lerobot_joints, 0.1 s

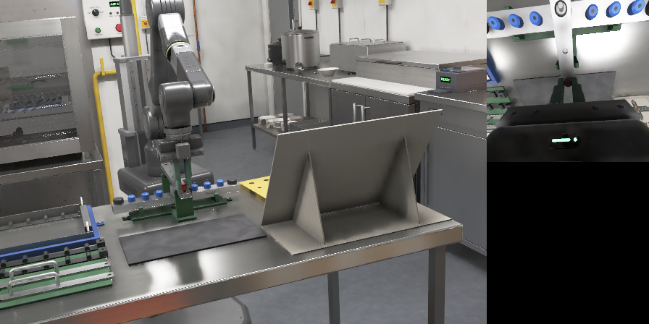R joints 10 39 79 0 62 1, 568 -155 107, 0 0 -100, 19 98 0, 14. Torso joints 470. Base. Camera 1858 -685 524, -85 47 -26, 50 86 -8
{"j1.pos": 9.8, "j2.pos": 39.1, "j3.pos": 79.1, "j4.pos": -0.2, "j5.pos": 61.9, "j6.pos": 1.2, "grip.pos": 13, "t1.pos": 469.7, "forward.pos": 0.0, "left.pos": 0.0, "turn_left.pos": 0.0}

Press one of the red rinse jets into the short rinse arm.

{"j1.pos": 9.8, "j2.pos": 38.8, "j3.pos": 79.0, "j4.pos": -0.1, "j5.pos": 62.5, "j6.pos": 1.1, "grip.pos": 0, "t1.pos": 469.4, "forward.pos": 0.0, "left.pos": -0.1, "turn_left.pos": 0.0}
